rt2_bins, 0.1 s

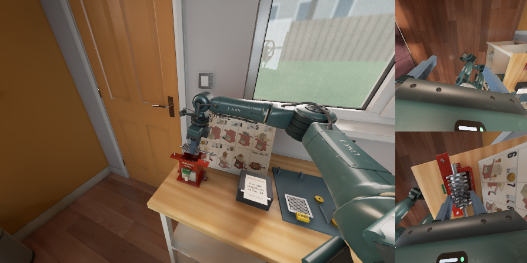R 550 -189 169, 12 12 -99, 73 -68 0, 41. L 268 469 427, 0 0 -100, 50 -87 0, 110. Base. Head -21 29. Camera 115 -33 501, 82 -32 -48, -36 -93 0

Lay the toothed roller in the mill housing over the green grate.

0 128 127 125 128 128 128 187 128 128 128 128 128 128 0 128 128 128 128 128
